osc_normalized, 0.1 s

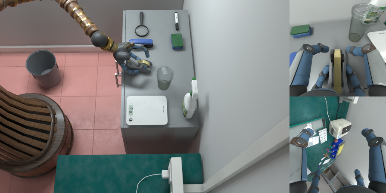R 661 -715 271, 70 -43 -57, 34 -51 79, 195, tips 0 -110 179, 109 0 179, 0 109 179, -109 0 179. L 844 197 54, 77 -14 -62, 30 -77 56, 84, tips 0 50 179, 52 0 179, 0 -54 179, -52 0 179. Camera 840 -670 1470, 1 42 -91, 100 -1 1

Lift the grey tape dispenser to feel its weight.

[0.000, 0.000, 0.000, 0.000, 0.000, 0.000, -1.00, 0.000, 0.000, 0.000, 0.000, 0.000, 0.000, 0.000, 0.000, 0.000, 0.000, 0.000, 0.000, 0.000, 0.000, 0.000, 0.000, 0.000, 0.000, 0.17, 0.000, -0.010, 0.000, -0.009, 0.000, 0.000, 0.000, 0.000, 0.000, -0.014, 0.000, 0.001]
